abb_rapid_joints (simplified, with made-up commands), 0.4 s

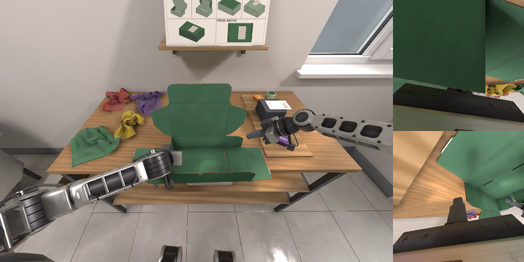R joints 74 52 -101 80 124 -35 -58, 533 -203 69, 29 60 -74, -88 47 3, 0. L joints 25 36 -62 117 -1 -81 72, 435 135 39, 66 6 -75, -8 100 0, 2. Torso joints 436. Base. Head 4 47. Camera 119 5 528, 68 5 -73, 7 -100 0
T_ROB_R: MoveAbsJ [73.8,51.8,-101.3,80.3,123.7,-34.7,-58.0], v10, fine, tool0;
T_ROB_R: g_MoveTo 0.0;
T_ROB_L: MoveAbsJ [25.2,35.5,-62.5,116.6,-0.8,-80.9,71.6], v10, fine, tool0;
T_ROB_L: g_MoveTo 2.3;
Set_torso [435.7];
Set_base [0.0,0.0,0.0];
Set_head [4.0,47.0];

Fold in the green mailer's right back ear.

T_ROB_R: MoveAbsJ [81.5,49.3,-117.2,90.9,109.3,-19.3,-41.5], v200, fine, tool0;
T_ROB_L: MoveAbsJ [25.0,35.4,-62.7,115.8,-0.3,-80.3,71.7], v20, fine, tool0;
T_ROB_L: g_MoveTo 0.0;
Set_torso [434.6];
Set_head [4.0,46.9];
